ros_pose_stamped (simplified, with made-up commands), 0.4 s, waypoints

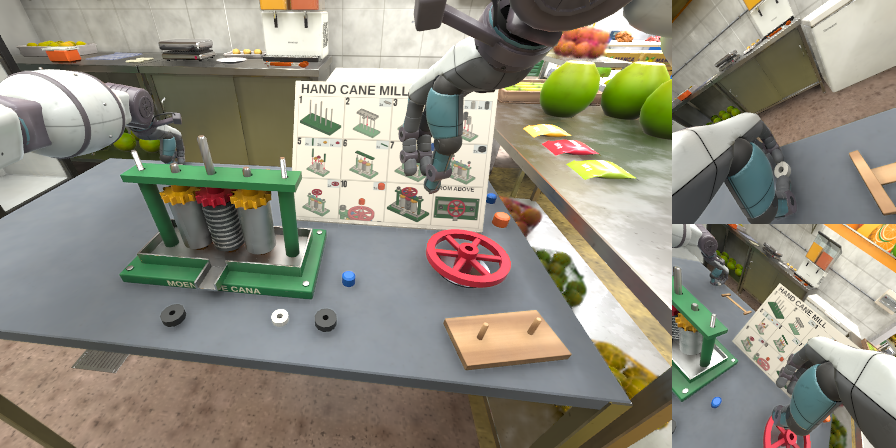R 667 -63 216, 0 0 -100, 97 26 0, 29, tips 21 34 153, 34 82 154, 9 83 154. L 1042 600 -1, 1 1 -100, -95 -30 -1, 10, tips 24 -35 133, 26 -78 134, 8 -54 90. Base. Head 7 36. Camera 278 11 397, 80 11 -59, 13 -99 0
right_pose: {position: {x: 0.6666, y: -0.0633, z: 0.2156}, orientation: {x: 0.609, y: 0.793, z: 0.001, w: 0.001}}
right_gripper: {position: 0.0286}
right_thumb: {thumb_x: 0.0212, thumb_y: 0.0337, thumb_z: 0.1530}
right_index: {index_x: 0.0339, index_y: 0.0824, index_z: 0.1543}
right_middle: {middle_x: 0.0089, middle_y: 0.0828, middle_z: 0.1539}
left_pose: {position: {x: 1.0423, y: 0.5998, z: -0.0013}, orientation: {x: -0.807, y: 0.590, z: 0.000, w: 0.004}}
left_gripper: {position: 0.0104}
left_thumb: {thumb_x: 0.0240, thumb_y: -0.0351, thumb_z: 0.1329}
left_index: {index_x: 0.0263, index_y: -0.0781, index_z: 0.1345}
left_middle: {middle_x: 0.0083, middle_y: -0.0537, middle_z: 0.0902}
base: {forward: 0.0000, left: 0.0000, turn_left: 0.000}
head: {pan: 0.131, tilt: 0.628}

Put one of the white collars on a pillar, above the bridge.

right_pose: {position: {x: 0.6667, y: -0.0633, z: 0.2156}, orientation: {x: 0.609, y: 0.793, z: 0.001, w: 0.001}}
right_gripper: {position: 0.0288}
right_thumb: {thumb_x: 0.0214, thumb_y: 0.0334, thumb_z: 0.1531}
right_index: {index_x: 0.0338, index_y: 0.0823, index_z: 0.1543}
right_middle: {middle_x: 0.0089, middle_y: 0.0829, middle_z: 0.1539}
left_pose: {position: {x: 1.0423, y: 0.5997, z: -0.0021}, orientation: {x: -0.807, y: 0.591, z: 0.000, w: 0.004}}
left_gripper: {position: 0.0000}
left_thumb: {thumb_x: 0.0250, thumb_y: -0.0383, thumb_z: 0.1325}
left_index: {index_x: 0.0271, index_y: -0.0746, index_z: 0.1341}
left_middle: {middle_x: 0.0088, middle_y: -0.0536, middle_z: 0.0841}
base: {forward: 0.0000, left: 0.0001, turn_left: 0.000}
head: {pan: 0.134, tilt: 0.628}
